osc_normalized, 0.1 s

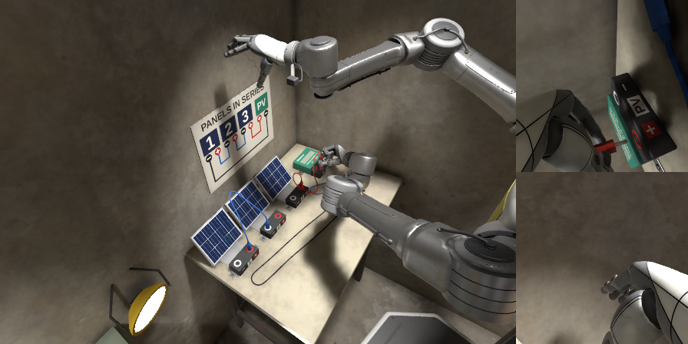R 787 160 595, 73 17 -66, 61 28 74, 104, tips 9 -10 133, 25 112 135, 7 113 135, -11 113 131. L 758 -157 83, 77 50 -39, -54 84 0, 2, tips 18 -38 122, 19 -63 123, 7 -49 67, -11 -47 60. Base. Camera 124 628 915, 61 -43 -66, -64 -76 -10

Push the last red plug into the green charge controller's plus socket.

[0.000, 0.000, 0.000, 0.000, 0.000, 0.000, -1.00, 0.000, 0.000, 0.000, 0.000, 0.000, 0.000, 0.000, 0.000, 0.000, 0.000, 0.000, 0.000, -0.002, 0.006, -0.001, 0.000, 0.000, 0.000, 1.00, 0.000, 0.000, 0.000, 0.000, 0.000, 0.000, 0.000, 0.000, 0.007, 0.000, 0.000, 0.000, 0.000, 0.000, 0.000]
